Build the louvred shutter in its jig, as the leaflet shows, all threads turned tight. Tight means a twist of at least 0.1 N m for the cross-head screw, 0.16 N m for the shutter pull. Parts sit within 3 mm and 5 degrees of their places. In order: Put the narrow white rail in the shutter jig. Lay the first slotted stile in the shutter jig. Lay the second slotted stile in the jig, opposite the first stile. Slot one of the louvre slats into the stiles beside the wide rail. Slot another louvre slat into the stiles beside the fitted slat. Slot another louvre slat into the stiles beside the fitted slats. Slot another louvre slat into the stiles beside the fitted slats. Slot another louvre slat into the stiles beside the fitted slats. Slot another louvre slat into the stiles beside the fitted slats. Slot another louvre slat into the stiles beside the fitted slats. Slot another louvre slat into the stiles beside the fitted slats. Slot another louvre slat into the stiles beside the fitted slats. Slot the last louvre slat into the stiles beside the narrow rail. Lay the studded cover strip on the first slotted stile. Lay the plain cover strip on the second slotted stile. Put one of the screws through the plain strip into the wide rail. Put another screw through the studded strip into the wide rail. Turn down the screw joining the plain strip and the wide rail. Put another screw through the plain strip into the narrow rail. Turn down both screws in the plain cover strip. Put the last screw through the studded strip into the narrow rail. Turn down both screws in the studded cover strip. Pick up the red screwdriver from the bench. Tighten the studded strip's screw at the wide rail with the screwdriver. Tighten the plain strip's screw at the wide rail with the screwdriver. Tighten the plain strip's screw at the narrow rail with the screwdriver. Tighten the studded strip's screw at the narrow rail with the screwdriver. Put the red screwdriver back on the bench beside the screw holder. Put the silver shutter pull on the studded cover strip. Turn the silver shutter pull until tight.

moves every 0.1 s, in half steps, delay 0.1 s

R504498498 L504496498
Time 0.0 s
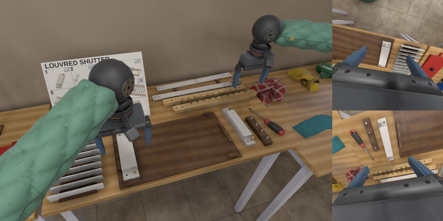C545 R581628414500600500403500474110e705588393 L472620333500600500404500474110e420590221

B501503500
B502509500
L498498499 B503518501
B505527501
L495500496 B507535501
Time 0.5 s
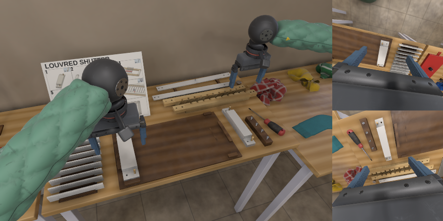C545 R576628414500600500404500474110e701588393 L467619332500600500404500473110e416591220

B509542501
B510548502
R501496498 B510552502
B510553502
B510552502
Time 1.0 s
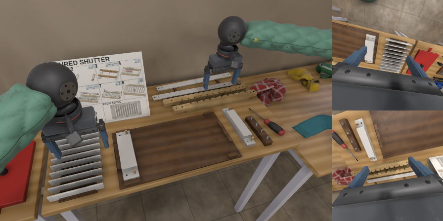C545 R549628412500600500404500473110e677588392 L441620330500600500404500473110e392591218

B510550503
B510548502
B509542502
B507535502
B505527502
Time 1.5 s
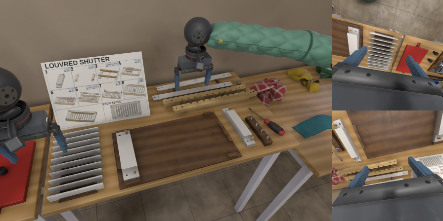C545 R523628410500600500404500472110e650588390 L415620327500600500404500472110e366590215

B503518500
B502509500
hold
hold
hold
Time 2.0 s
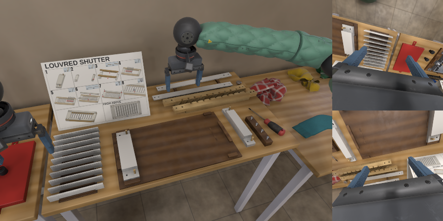C545 R517628409500600500404500472110e642588390 L409619326500600500404500472110e358590214

hold
E499500
R501498498 E486497
R506498499 E460491
E433486
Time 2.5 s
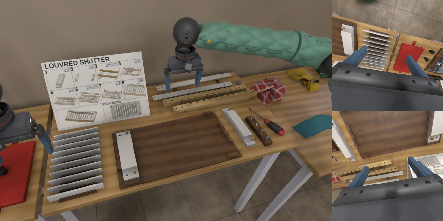C545 R516628409500600500404500472110e641588390 L408620326500600500404500472110e358590213

E419483
E429485
hold
hold
hold
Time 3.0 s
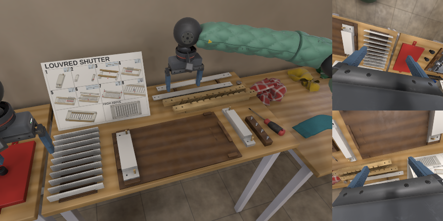C545 R517628409500600500404500472110e641588390 L409620326500600500404500472110e358590213

hold
hold
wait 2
R521506498 L504508499500510500495
R542518498 L506520500500522500484
R565532498 L509532498500532500500
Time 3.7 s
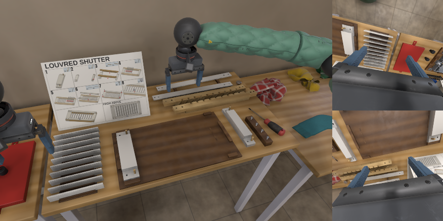C545 R518629409500600500404500472110e642588390 L409621326500600500403500475110e358590213

R580540496 L511542499500542500472
R591546495 L511552499500550500500
R595548497e579532473 L508556500502552501488
R597548497e578528469 L508558500502554501500
R595548495e579530465 L509556498500554500488
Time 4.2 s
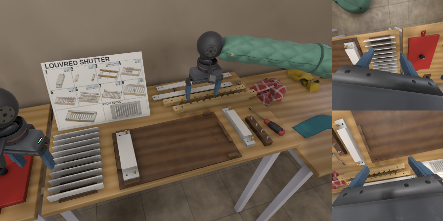C545 R539640409500600500404500472110e662596384 L411633326500600500401500514070e357595213

R593548496e578534462 L508556500499554502500
R597550497e574536459 L510558501500554500488
R595548497e571530456 L510556501500554500500e497518518
R593548496500502500500e570528454 L508554500500554500488e497518518
R587544496e564526454 L509556498500554500500e497510516
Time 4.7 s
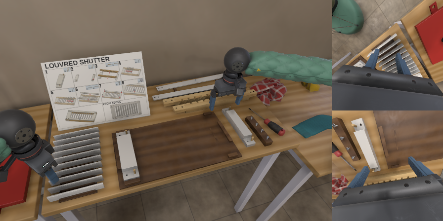C545 R564654408500600500404500472110e685604372 L413649327500600500420500561046e357599214

R580542498500500500469e554524458 L508554500502552501491e498502514
R561546497 L508552500502550501500
R538542497500500500460 L508544500500542500494
R519536499500500500473 L506536500500534500500
R506526500 L504526499500528500497e499508518
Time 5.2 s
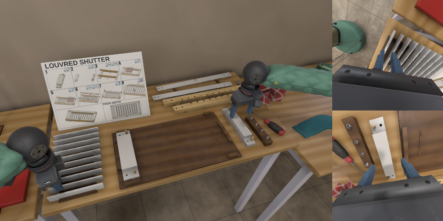C545 R582666407500600500404500473064e699610361 L414664327500600500456500590019e356602215

L504518499502522501500
L503516497500514500500
L503506497500508500500
R502498499
hold
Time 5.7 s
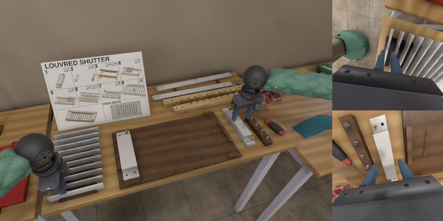C545 R582670407500600500404500473056e700611360 L415670327500600500473500596016e356604216

hold
R501498498
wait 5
R503496497 L503494497
hold
hold
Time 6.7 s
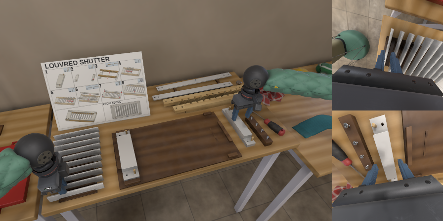C545 R582670407500600500404500473056e700611360 L415669327500600500473500596016e356604216

hold
R502516501
R502534501
R502542499
R502540499
